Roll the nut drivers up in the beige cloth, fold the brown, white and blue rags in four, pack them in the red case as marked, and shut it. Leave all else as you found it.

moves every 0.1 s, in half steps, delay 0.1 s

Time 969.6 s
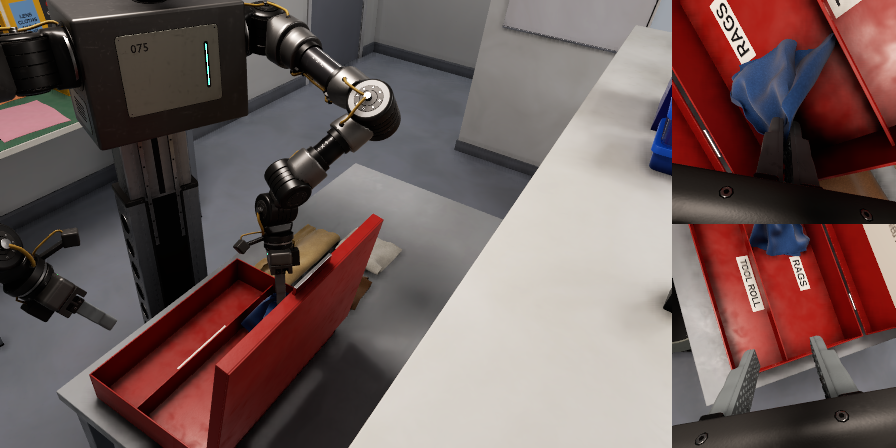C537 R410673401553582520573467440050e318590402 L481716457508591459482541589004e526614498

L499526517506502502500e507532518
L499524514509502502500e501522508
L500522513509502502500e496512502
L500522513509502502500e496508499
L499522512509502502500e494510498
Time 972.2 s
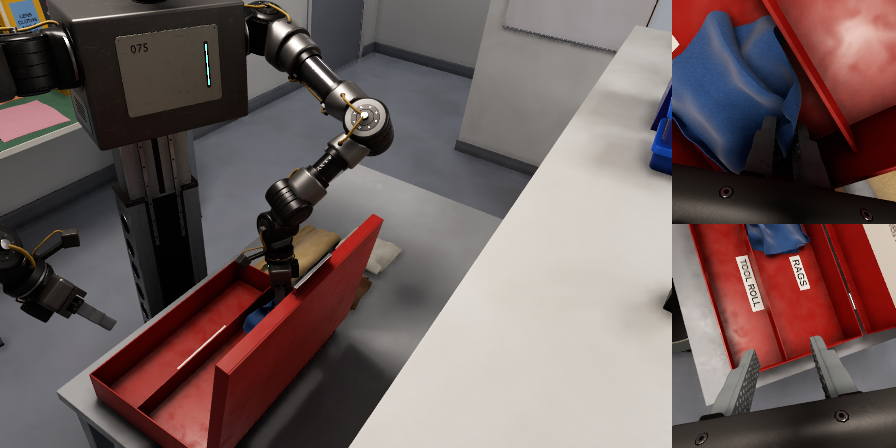C537 R410674401553582520573468440050e318590402 L480729466504597477483524596016e524624501

L488478519496502499500
L490472520496500499500
L491468518496498499504
L495462519500494500500
L497456520506490502505
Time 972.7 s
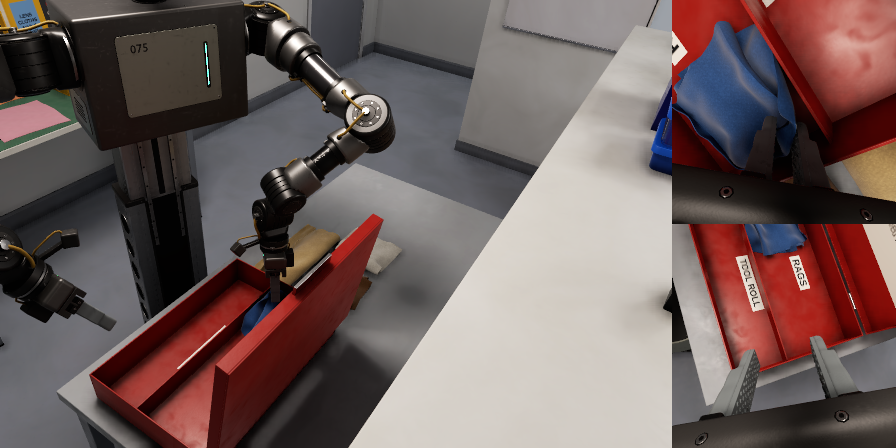C537 R410674401553582520573468440050e318590402 L477724469504596473483527595018e525622500

L497446518506488505500
L496442515506488505503
L497444513508488503500
L499448512508486503504
L498456509508486503500
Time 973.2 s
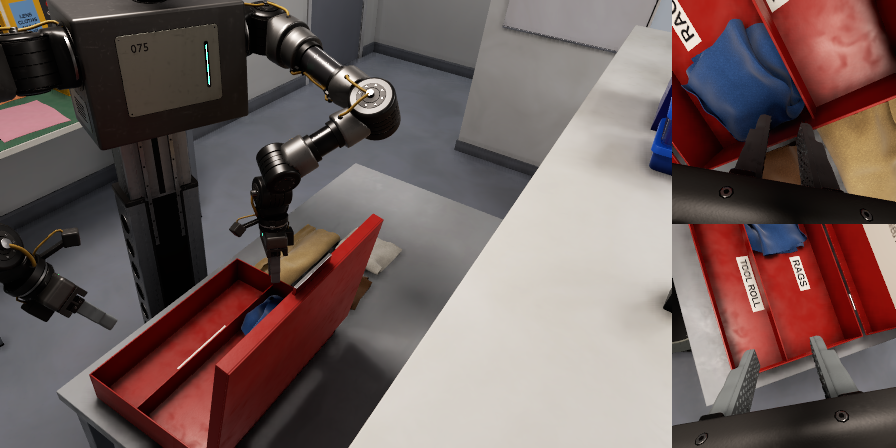C537 R410673401553582520573467440050e318590402 L476711473504598478473522594026e526612498

L498468509508488503500
L499482504505492504500
hold
L502500501
hold
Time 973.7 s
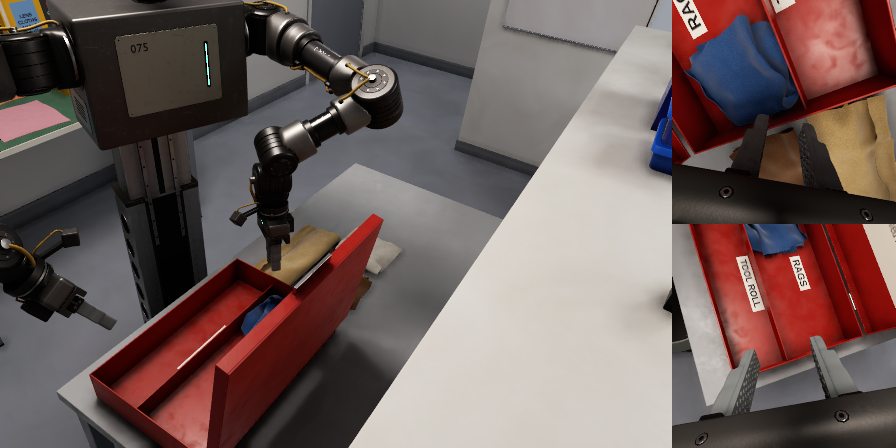C537 R410673401553582520573467440050e318590402 L476703475503599483465517592030e526606497

hold
R511504516498500503503 L503498510502496501505
R520510533497500508505 L507496520502490501510
R532514547497500510500 L512496530503488502500
R539514555497498510500 L516496535503488502507
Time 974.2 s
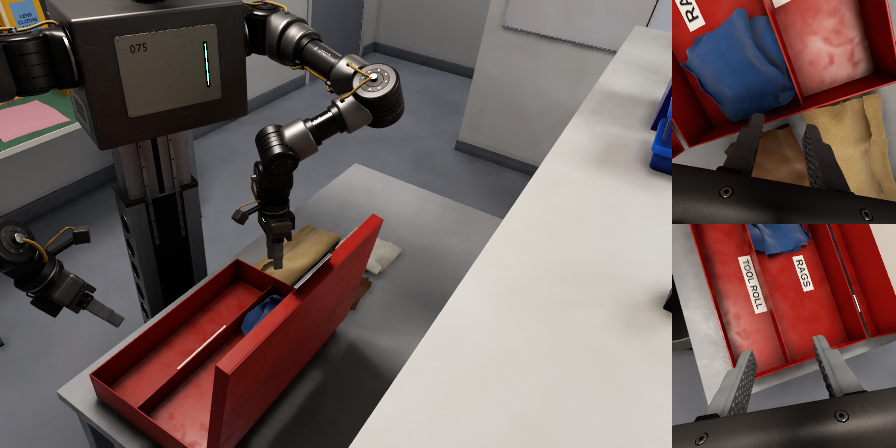C537 R413675405550584519574469441055e321589401 L476703477503599484461516591040e527606498

R543518563497498510500 L518496539503488502500
R545522567497500510505 L517496543503488502505
R546524571497500510500 L518496546503488502500e519492522
R548524575497500510500 L521496549504488501505
R555526580497500510500e622504485 L523496553504488501500
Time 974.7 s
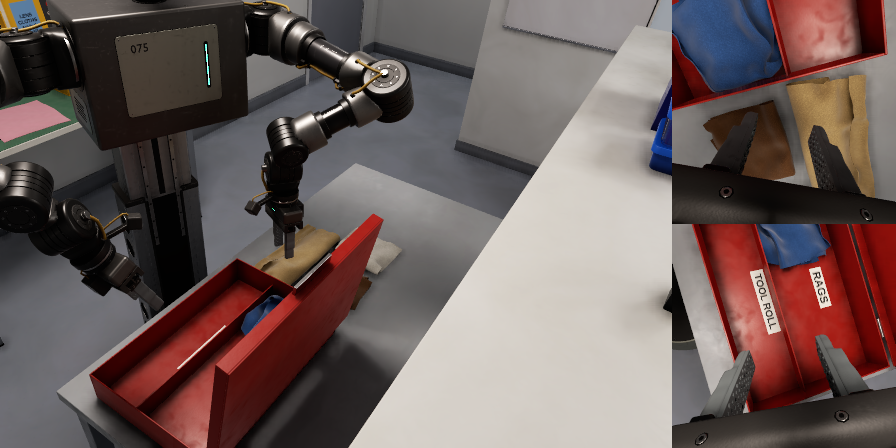C537 R424680422542589517577475442060e339590395 L481702488502599487451512586055e532605504

R556526581499500512505e632502493 L524496554503488502505
R557528584499500512500e640506501 L524496554503486502500
R555528583497498510503e637514512 L523498555503486502505
R555530580497498510500e639514523 L523498555503488502500
R550532576497500510500 L521498554503488502505
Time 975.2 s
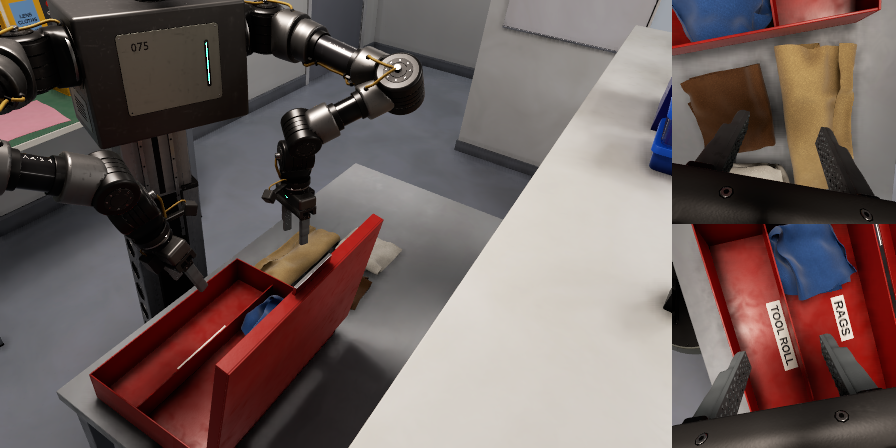C537 R438687442533593515580481443068e372592394 L487701502502600490441509580065e539604512

R548528572497500510500 L524496551503488502500
R546528571497500510506 L524500551504488501504
R548530569497500510500 L523506553504488501500
R546532568496500509504 L523512553504488501504
R546536568496498509500e600522567 L526520555503488500500
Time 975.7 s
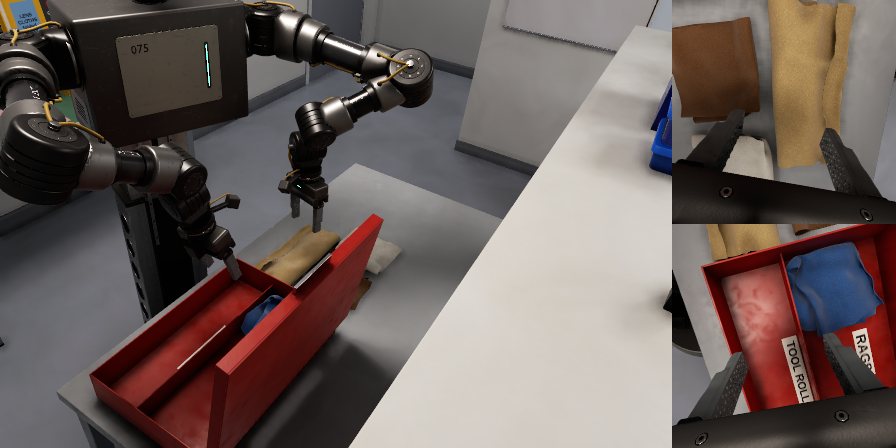C537 R451695460524596513581487443078e403597404 L493702515501600493433506574078e546605524

R549538571497498510504e595524573 L527528556503488500504
R551540572497500510500e587530577 L529536558503488502500e525544605
R550544573497500510504e580538579 L531544562503488502504e523548618
R548542569496500509500e570536579 L529544560504488501500e516544611
R544538564497500508504 L526544555503488500504e509528593
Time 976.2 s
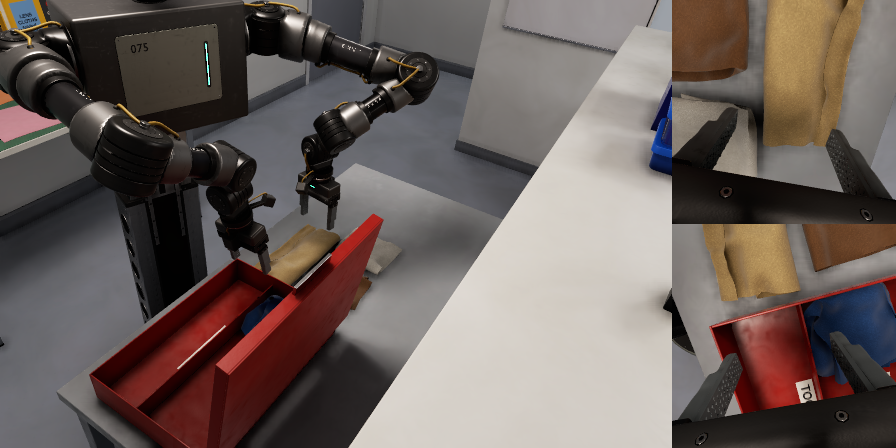C537 R464706478515598510582493444086e427604423 L500710530501600497425503566086e553614547

R537534556497500508500e542548567 L524542548503488500500e506520585
R532530547497500510504e527558556 L520538543503488500504
R523524535497500510500e521548549 L516530532503488502500
R518518526497500508500e517532541 L510522523503488502500
R509510514496500505500e511518526 L506512512502492501500
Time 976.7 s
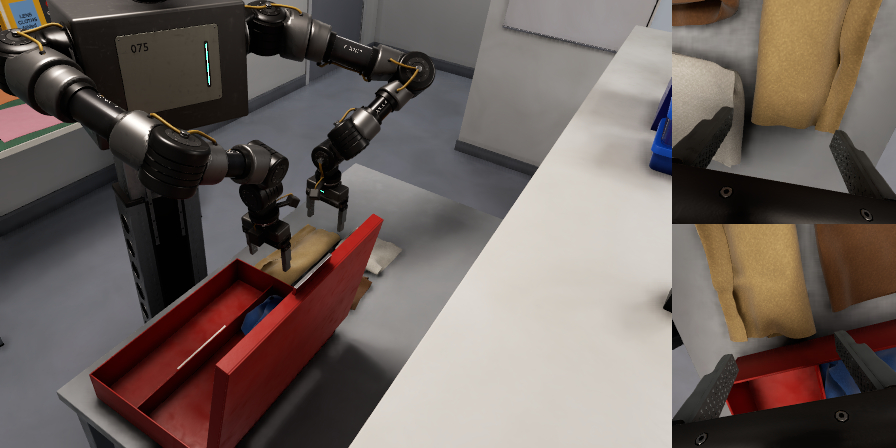C537 R472714491506600508583499444094e437616439 L506720541500600500419500558094e554619567

R504504505499500502500
hold
hold
R498500499
hold
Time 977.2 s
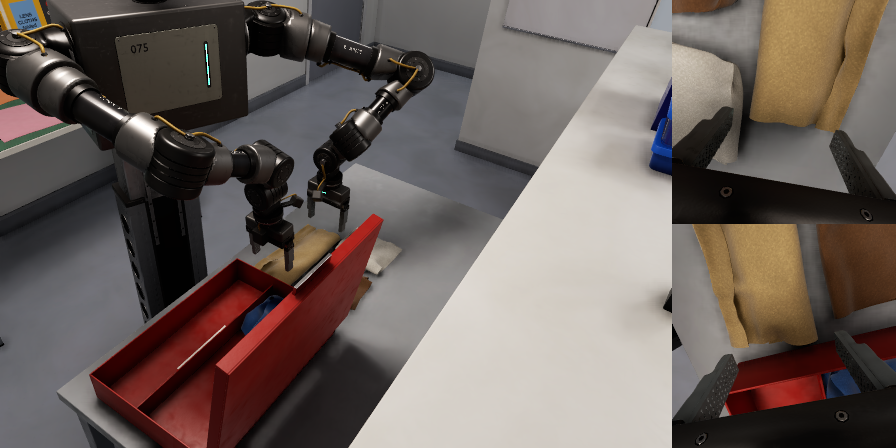C537 R473715492505600507583500444094e439618443 L506721542500600500417500556094e554620569

R500502500
R500516500e493522500 L500506500
R500530497e489542504 L500514500
R501544496 L500522500
R502548497 L500524500500500500497
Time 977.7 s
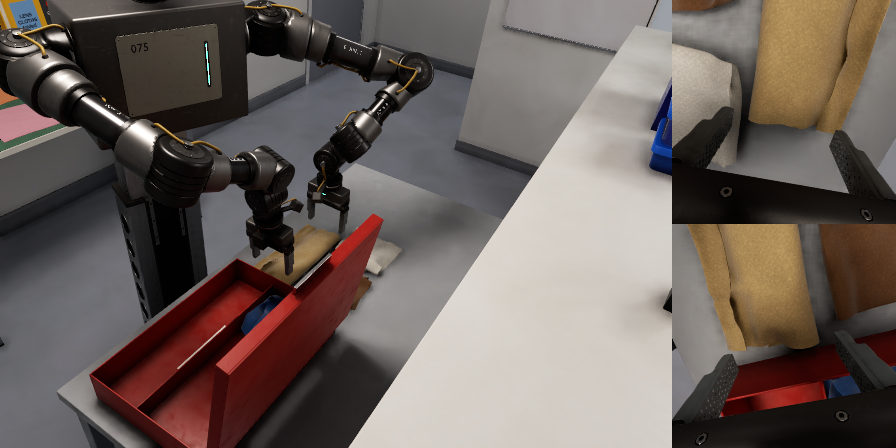C537 R473719492505600507583500444094e438623443 L506723542500600500417500556094e553621569

R501546498500500500500e490542510 L499524502
R500540500502500501496e486546509 L499524502
R500532500e488534506 L498522499498500499496
R500524500500500500494e494522508 L498520499498500499492
R500518500 L500518500500500500500
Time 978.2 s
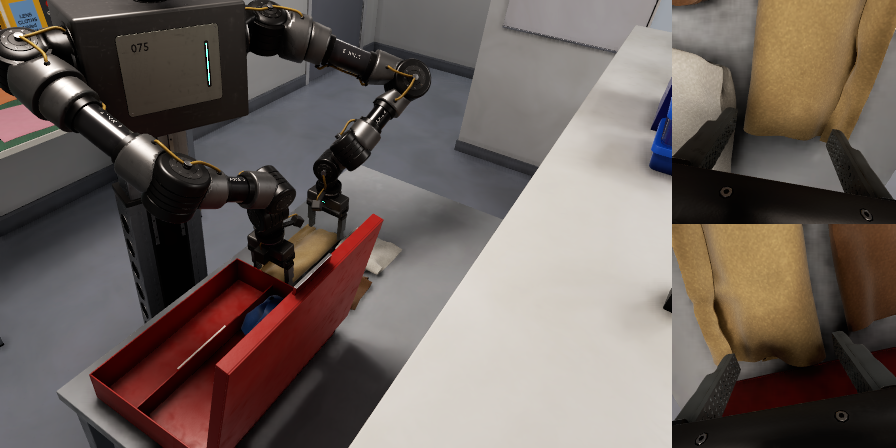C537 R473729491504600508583501444086e435633445 L506729542500600500417500556083e552624570

R502516501500500500497 L500518503500500500495
R502518501 L499516502500500500500
R500516500500500500496 L500516500500500500496
R497514500 L498514499
R498510499 L498510499
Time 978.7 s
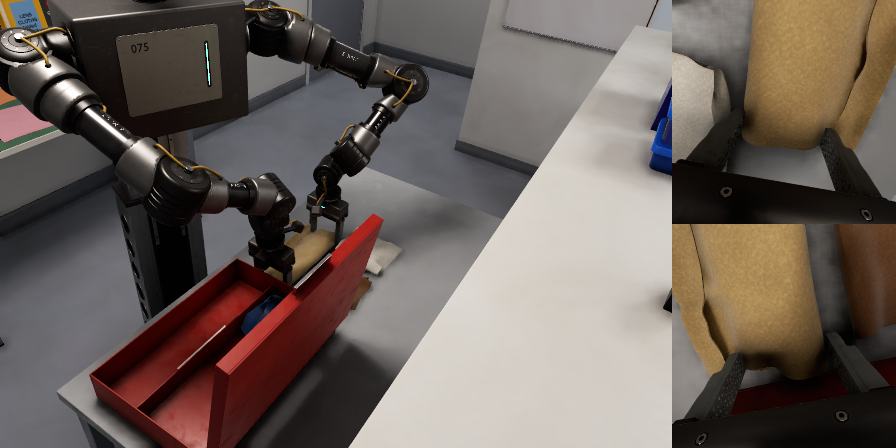C537 R474733492504600507583501444079e434636447 L506733542500600500417500556074e551627570

R500506500 L500506500
L500502500
hold
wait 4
L498500499
hold
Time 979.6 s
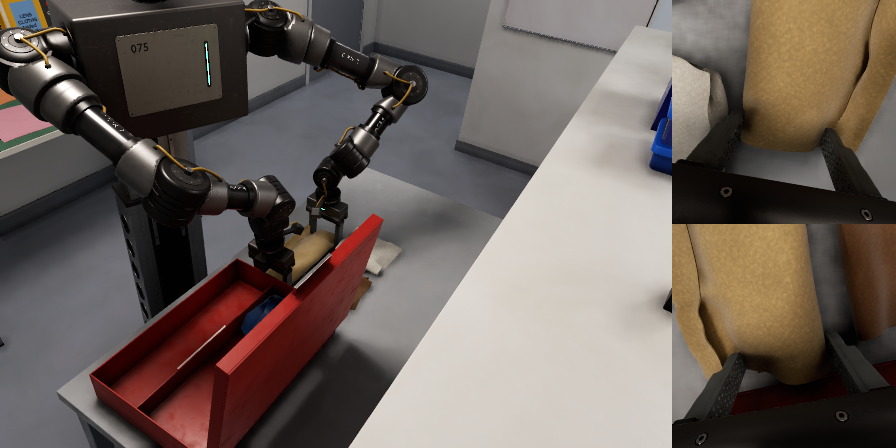C537 R474735492504600507583501444079e434637447 L506734542500600500417500556074e551628570

hold
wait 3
R499502502 L499502502
hold
R500504500 L500502500
L500502500
